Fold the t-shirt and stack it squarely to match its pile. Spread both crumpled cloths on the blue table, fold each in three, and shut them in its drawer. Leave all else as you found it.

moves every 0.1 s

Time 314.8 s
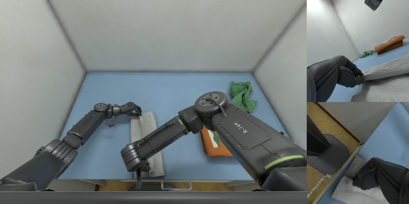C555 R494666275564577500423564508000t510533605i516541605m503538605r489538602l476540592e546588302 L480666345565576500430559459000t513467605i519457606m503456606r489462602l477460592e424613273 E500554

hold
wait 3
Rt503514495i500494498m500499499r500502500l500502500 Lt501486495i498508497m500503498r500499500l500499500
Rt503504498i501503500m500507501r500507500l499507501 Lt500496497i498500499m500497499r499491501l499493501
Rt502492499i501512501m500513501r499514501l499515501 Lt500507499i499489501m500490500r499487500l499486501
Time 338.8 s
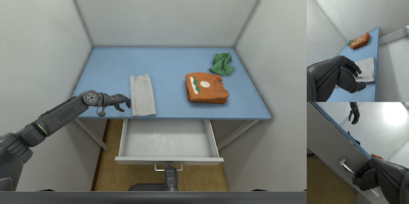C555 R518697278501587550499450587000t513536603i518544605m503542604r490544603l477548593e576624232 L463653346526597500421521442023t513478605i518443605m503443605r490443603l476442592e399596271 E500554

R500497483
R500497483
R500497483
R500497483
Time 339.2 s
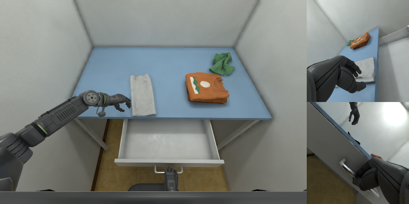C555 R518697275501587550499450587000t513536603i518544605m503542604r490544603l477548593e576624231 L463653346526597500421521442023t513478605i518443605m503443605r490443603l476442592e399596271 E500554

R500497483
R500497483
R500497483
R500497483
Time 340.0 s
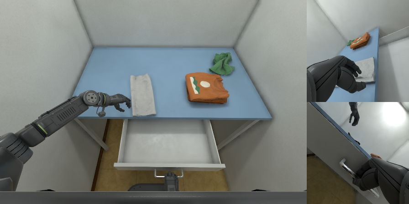C555 R518697270500587550499450587000t513536603i518544605m503542604r490544603l477548593e576624228 L463653346526597500421521442023t513478605i518443605m503443605r490443603l476442592e399596271 E500554

R500497483
R500497483
R500497483
R500497483
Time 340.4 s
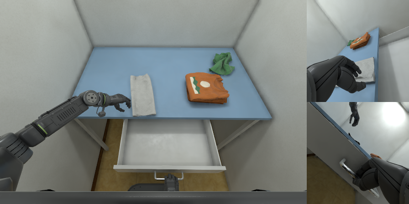C555 R518697268501587550499450587000t513536603i518544605m503542604r490544603l477548593e576624227 L463653346526597500421521442023t513478605i518443605m503443605r490443603l476442592e399596271 E500554

R500497483
R500497483
R500497484
R500497483
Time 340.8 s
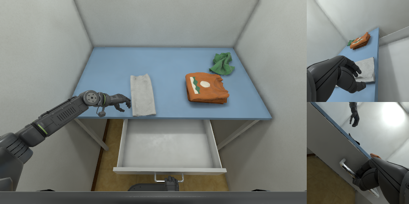C555 R518697266501587550499450587000t513536603i518544605m503542604r490544603l477548593e576623226 L463653346526597500421521442023t513478605i518443605m503443605r490443603l476442592e399596271 E500554

R500497483
R500497483
R500497483
R500497483
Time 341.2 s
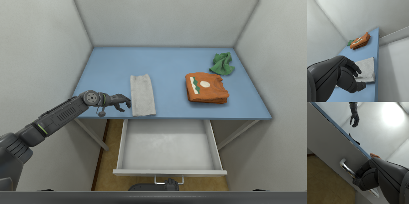C555 R517697263501587550499450587000t513536603i518544605m503542604r490544603l477548593e576623225 L463653346526597500421521442023t513478605i518443605m503443605r490443603l476442592e399596271 E500554

R500497483
R500497483
R500497483
R500497483
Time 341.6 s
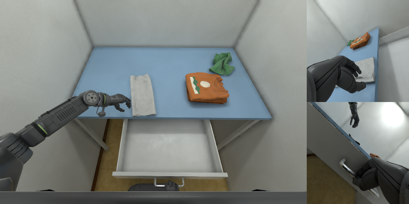C555 R517697261500587550499450587000t513536603i518544605m503542604r490544603l477548593e575623223 L463653346526597500421521442023t513478605i518443605m503443605r490443603l476442592e399596271 E500554

R500497483
R500497483
R500497483
R500497485e500497486
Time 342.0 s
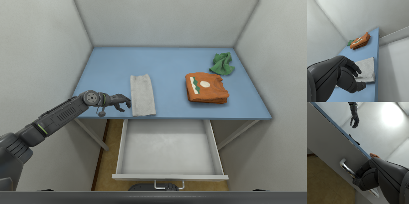C555 R517697258501587550499450587000t513536603i518544605m503542604r490544603l477548593e575623222 L463653346526597500421521442023t513478605i518443605m503443605r490443603l476442592e399596271 E500554

R500497487
hold
hold
hold
R500500499500500500500
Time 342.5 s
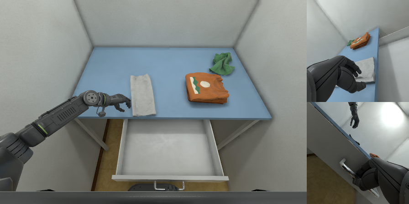C555 R517697257501587550499450587000t513536603i518544605m503542604r490544603l477548593e575623219 L463653346526597500421521442023t513478605i518443605m503443605r490443603l476442592e399596271 E500554

hold
hold
hold
R500500500500500500500
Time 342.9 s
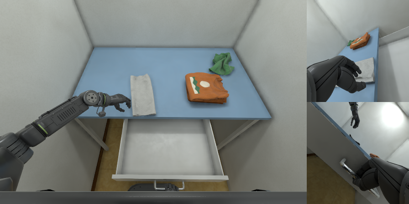C555 R517698259501586550499450586000t513536603i518543604m503541604r490543603l476548593e575623221 L463653347526597500421521442023t513478605i518443605m503443605r490443603l476442592e399597272 E500555

hold
hold
hold
Rt503525485i499488493r500496498l501496499
Rt501512494i500494498m501498499r500498499l500498499
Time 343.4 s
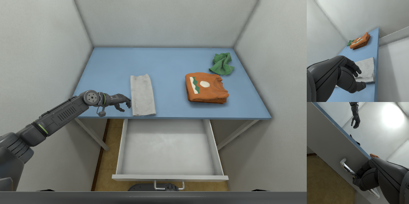C555 R517698259501586550498450586000t513536603i516543604m503541603r490542602l476548592e575623221 L463653347526597500421521442023t513478605i518443605m503443605r490443603l476442592e399597273 E500554

Rt500499500i501501501m501500500r501500500l500501500
R501499499t500498500i502503501m500501500r500501500
Rt500498500i500503500m500502500r500502500l500502500
Rt500498500i500503500m499503500r500503500l500502500
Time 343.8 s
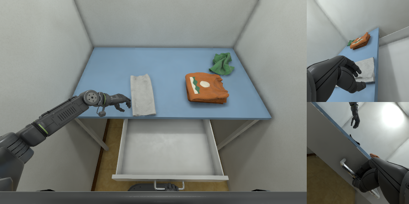C555 R517698259501586550498450586000t513533603i518545605m504542603r490544603l476549592e575623221 L463653347526597500421521442023t513478605i518443605m503443605r490443603l476442592e399597272 E500554

Rt500497500i500504500m499504500r500504500l500504500
Rt500490501i500510501m499511501r500509500l501507500
Rt500487501i500512501m500512501r500512500l499511499
Rm500513501l500509499
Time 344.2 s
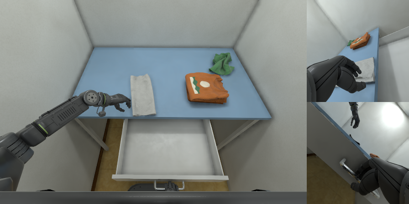C555 R517698259501586550499450586019t513523604i518556606m503553604r490554603l477558592e575623221 L463653347526597500421521442023t513478605i518443605m503443605r490443603l476442592e399597273 E500554

Rr500508500
Rm500505501
hold
Ri499501500
hold
Rm501500500
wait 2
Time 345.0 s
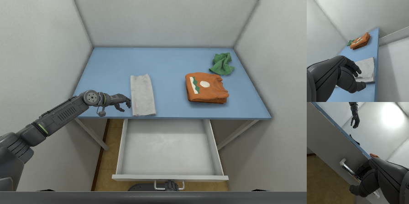C555 R517698259501586550499450586028t513519604i517560606m503559605r490560603l477562592e575623221 L463653347526597500421521442023t513478605i518443605m503443605r490443603l476442592e399597273 E500554

Rm500501500
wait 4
R500499499500501501500
R500499499500501502500
hold
hold
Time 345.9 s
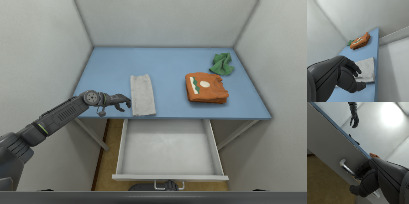C555 R517697259500587550500450587028t513519604i517560606m504560605r490560603l477562592e575623221 L463653347526597500421521442023t513478605i518443605m503443605r490443603l476442592e399597273 E500554

hold
R500496495 L500499500500499500500t500502499i500498500m500497500r500497500l500497500
R500493491e503497490 L500499501500498501500t500508499i500492500m500492500r500491500l500491500
R500490490e504496487 L499499502499497501500t500511500i500488500m500488500r500490500l501490500
R501490493e505495488 L499499503499496501500t500510500r500491500
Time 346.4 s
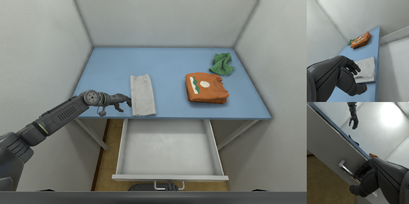C555 R517695257500587550500450587029t513519604i517560606m504560605r490560603l477562592e576622219 L463653348525597500422520440039t513486605i518435605m503434605r490435603l477433592e399596273 E500554

R501489496e506496494 L498499505499495501500l500495500
R501487498e508497499 L497500506499494502500
R501485499e509497501 L496500507499493503500
R501482499 L495500508499493503500
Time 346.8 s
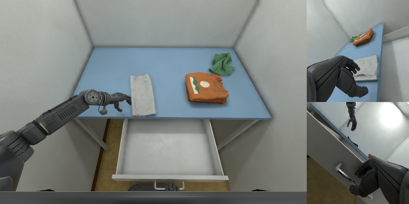C555 R517691256500587550500450587029t513519604i517560606m504560605r490560603l477562592e578621217 L462653350523597500426518435046t513490604i518431605m503431605r490432603l477429592e399596273 E500554

R501479499 L495500509498492503500
R500477498 L494500511498491503500
R500475499e511493488 L493500512498490503500
R500474499500500500500e510491483 L492500513498489504500
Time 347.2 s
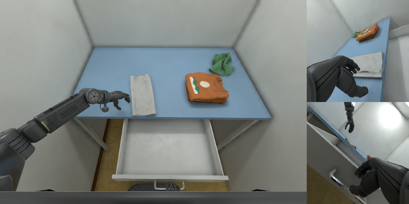C555 R517684256500587550500450587029t513519604i517560606m504560605r490560603l477562592e582619216 L459654354520598500432514428046t513490604i518431605m503431605r490432603l477429592e400595275 E500554

R499472501498499500500e511489480 L492500513498488504500
R497470504497498500500e511488480 L492500513497488505500
R492467509495497500500e508488479 L491500514497487505500
R488465515495496500500e503490478 L491501515497487506500
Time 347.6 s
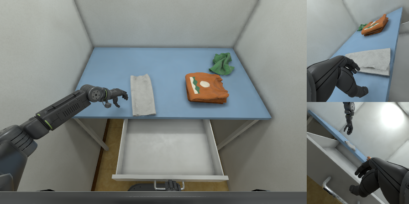C555 R516676257499588547499453588029t513519604i517560606m504560605r490560603l477562592e585616210 L457654358516599499441509420047t513490604i518431605m503431605r490432603l477429592e401594277 E500554

R483465519494496500500e498494484 L490501515497486506500
R480466523494495500500 L490501515497486506500
R478472525494495500500 L490501514497486505500
R477477526493495500500 L490501513498487505500
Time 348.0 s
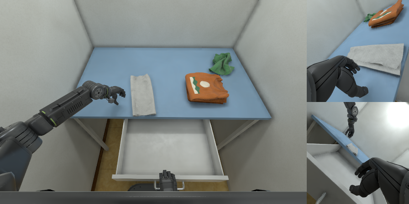C555 R509664265497592539493461592029t513519604i517560606m504560605r490560603l477562592e584615206 L453655363509600497455502410047t513490604i518431605m503431605r490432603l477429592e403594280 E500554

R476483526493495499500 L491501512498487504500
R475486527493494499500 L491500512498488504500
R474489529493494499500 L491501511498488503500
R473490531492493499500 L492501510498488503500
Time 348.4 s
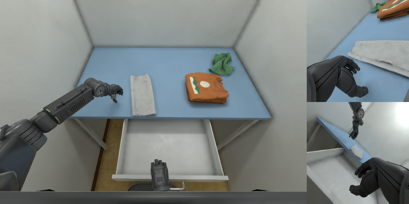C555 R501660274497595531487469594029t513519604i517560606m504560605r490560603l477562592e578619210 L450655367506600496468498405047t513490604i518431605m503431605r490432603l477429592e406595282 E500554

R472491533492493499500 L492502510498488503500
R470492534492493499500 L492501509499488503500
R468492536492493499500e462515527 L493501509499489503500
R467493538492494499500e458513527 L493501508499489503500
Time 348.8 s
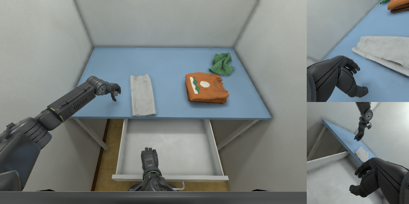C555 R492658283496597523481477595029t513519604i517560606m504560605r490560603l477562592e568624218 L447656370504600495479495402047t513490604i518431605m503431605r490432603l477429592e408595284 E500554

R468494537493494499500 L494501508498489503500
R469495536493494499500 L494501507498490503500
R472496533494495499500 L496501506498491502500
R474496530494496499500 L496501504499492502500
